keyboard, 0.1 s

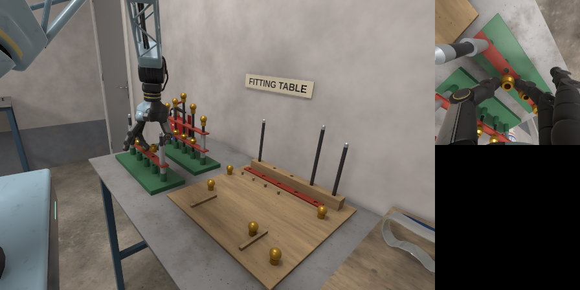R -234 336 840, -4 100 1, -100 -4 3, 26, tips 0 -26 175, 30 95 177, 0 23 178, -30 95 176. Camera 466, 1 36 93, 100 -4 0

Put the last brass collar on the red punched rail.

> f3 s5 x15
